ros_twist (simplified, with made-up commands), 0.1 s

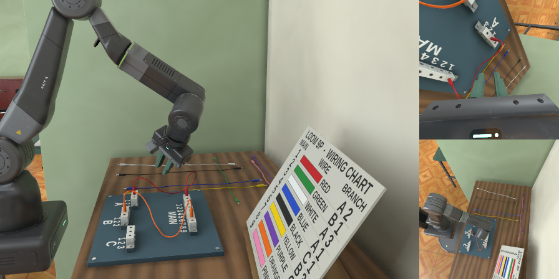R 459 53 124, -26 57 -78, -64 50 58, 19. Base. Camera 428 -1018 479, 15 96 -25, 99 -16 -1

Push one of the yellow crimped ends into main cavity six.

twist: {linear: {x: -0.090, y: 0.104, z: -0.014}, angular: {x: -0.67, y: 1.06, z: -0.43}}
gripper: {position: 0.019}
cmd_vel: {linear: {x: 0.000, y: 0.000}, angular: {z: 0.00}}
